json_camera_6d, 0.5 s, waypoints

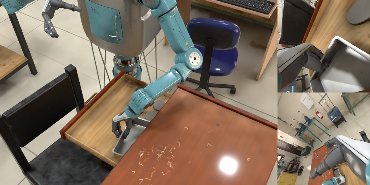R -246 -243 1031, 76 55 -36, -64 74 -22, 96, tips 15 -12 123, 21 106 124, 4 106 125. L -67 189 1319, 4 92 38, 90 13 -42, 0, tips 16 -41 123, 21 -54 124, 4 -53 125. Camera 1110, -3 -69 -72
{"right": {"position": [-0.246, -0.243, 1.031], "rotation": [-0.146, -0.392, -0.908, -0.639, 0.739, -0.216], "gripper": 0.096, "thumb": [0.015, -0.012, 0.123], "index": [0.021, 0.106, 0.124], "middle": [0.004, 0.106, 0.125]}, "left": {"position": [-0.067, 0.189, 1.319], "rotation": [0.436, -0.359, 0.825, 0.899, 0.131, -0.418], "gripper": 0.000, "thumb": [0.016, -0.041, 0.123], "index": [0.021, -0.054, 0.124], "middle": [0.004, -0.053, 0.125]}}

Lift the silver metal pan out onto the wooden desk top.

{"right": {"position": [-0.246, -0.244, 1.031], "rotation": [-0.146, -0.393, -0.908, -0.639, 0.739, -0.216], "gripper": 0.096, "thumb": [0.015, -0.012, 0.123], "index": [0.021, 0.106, 0.124], "middle": [0.004, 0.106, 0.125]}, "left": {"position": [-0.104, 0.170, 1.336], "rotation": [0.435, -0.358, 0.826, 0.899, 0.131, -0.417], "gripper": 0.000, "thumb": [0.020, -0.074, 0.105], "index": [0.020, -0.034, 0.114], "middle": [0.005, -0.040, 0.118]}}
